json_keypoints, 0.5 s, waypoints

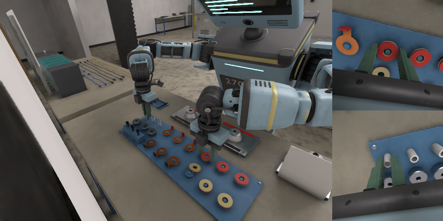R 523 -262 917, 0 -1 -100, 2 100 -1, 13. L 536 83 908, -1 0 -100, 2 100 0, 37. Base. Camera 882 293 1347, -55 -64 -54, -72 69 -7
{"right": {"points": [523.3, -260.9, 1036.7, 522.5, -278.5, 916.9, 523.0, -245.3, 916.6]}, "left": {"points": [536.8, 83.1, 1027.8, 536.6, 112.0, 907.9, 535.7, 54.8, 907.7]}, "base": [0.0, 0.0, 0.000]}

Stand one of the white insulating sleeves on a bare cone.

{"right": {"points": [503.6, -237.9, 1078.9, 502.8, -253.2, 959.0, 503.2, -224.5, 958.8]}, "left": {"points": [536.9, 83.0, 1027.7, 536.6, 109.2, 907.8, 535.8, 57.5, 907.7]}, "base": [-0.1, -0.2, 0.000]}
